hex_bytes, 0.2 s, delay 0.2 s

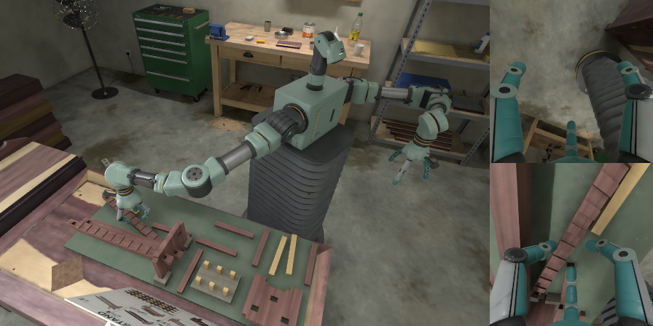R -416 894 664, 0 100 0, 61 0 79, 51, tips 0 -34 147, 29 17 147, -29 17 146. L 666 740 788, 0 100 0, -72 0 -70, 142, tips 0 82 147, 71 -41 147, -71 -41 147. Base. Camera 969, 2 67 74, 100 -3 0

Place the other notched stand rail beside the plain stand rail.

8037FE8CC7FE80681CA40800800800800800800800800800800800800800800800000800800800800800800800800800800800800
